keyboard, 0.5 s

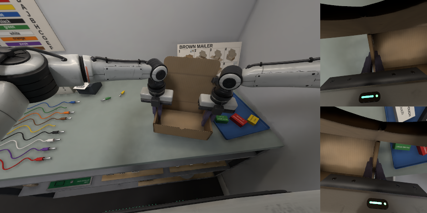R 220 457 295, 0 100 -1, 98 0 -17, 9. L -13 453 335, 0 100 -1, 99 0 -17, 9. Base. Head -6 48. Camera 515, 0 75 66, 100 0 0

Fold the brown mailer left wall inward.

R> a1 x8 L> a1 w1 x8 B -1 0 0.0
